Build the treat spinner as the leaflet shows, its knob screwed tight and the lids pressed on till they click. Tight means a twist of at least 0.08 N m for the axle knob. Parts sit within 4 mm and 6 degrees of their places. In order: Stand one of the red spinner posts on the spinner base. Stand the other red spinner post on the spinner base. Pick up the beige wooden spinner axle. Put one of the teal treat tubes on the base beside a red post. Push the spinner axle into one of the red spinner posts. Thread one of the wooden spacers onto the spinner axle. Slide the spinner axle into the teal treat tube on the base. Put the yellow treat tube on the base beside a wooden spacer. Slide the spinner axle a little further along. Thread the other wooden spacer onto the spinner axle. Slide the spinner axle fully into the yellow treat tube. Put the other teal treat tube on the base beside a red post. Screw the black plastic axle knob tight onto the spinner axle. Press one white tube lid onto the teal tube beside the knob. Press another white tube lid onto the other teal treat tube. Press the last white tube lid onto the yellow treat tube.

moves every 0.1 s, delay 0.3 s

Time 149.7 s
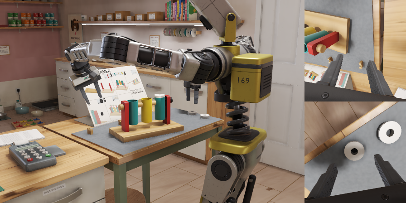C513 R557610715501600500542500409070e624531705 L442577593524591535414536464046e473520517

R500501500
R499508500
R499516499e496509502
R499523499e496514502
R500527499500501501500e496515502
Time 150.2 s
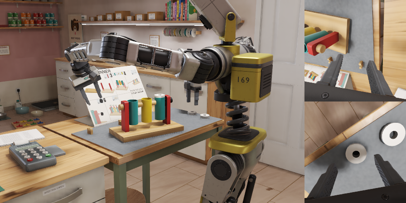C513 R557612716500600500542500409070e624531705 L442577593524591535414536464046e473519517

R499523499e496512502
R500516500e497507502
R500508500e498503501
Re499501500
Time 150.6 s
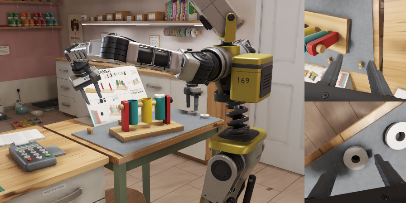C513 R557621715500600500542500409070e622536706 L442577593524591535414536464046e473520517

hold
R500500500500500500460
R500500500500500500460
R500500500500500500460
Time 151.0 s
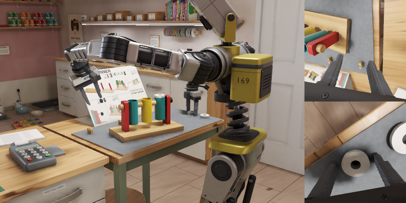C513 R557625715500600500542500409070e621538706 L442577593524591535414536464046e473520517

R500500500500500500490
R500500500500500500490
R500500500500500500490
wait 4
R498485498
R495469494
R484462482500499500500
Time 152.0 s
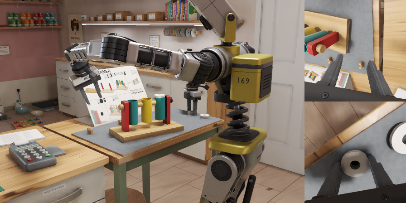C513 R557625715500600500542500409049e621538706 L442577593524591535414536464046e473520517

R472463470
R465465463500498499500
R464467461
R466471463499499500500
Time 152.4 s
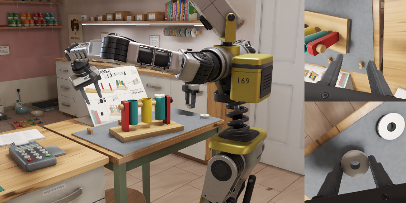C513 R552613710499600500542501409049e622536706 L442577593524591535414536464046e473520517

R468474465499499500500e463479500
R472480469499498500500e462460494
R481486479e468446487
R488490488e477454485
